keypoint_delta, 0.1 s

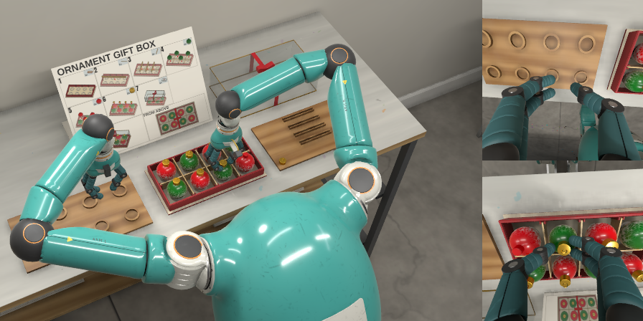R 28 1465 1143, -3 100 -1, -88 -3 -47, 21, tips 0 -20 146, 12 17 146, -12 19 147. L -280 1410 1001, -4 100 -1, 88 4 47, 23, tips 0 21 145, 12 -19 146, -12 -19 147. Base. Camera 1543, 4 79 62, 100 -5 0

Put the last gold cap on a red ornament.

R500500500504500502496500498t500498500i500503500m500501500 L500500500t500500500i500500500m500500500 B500500500
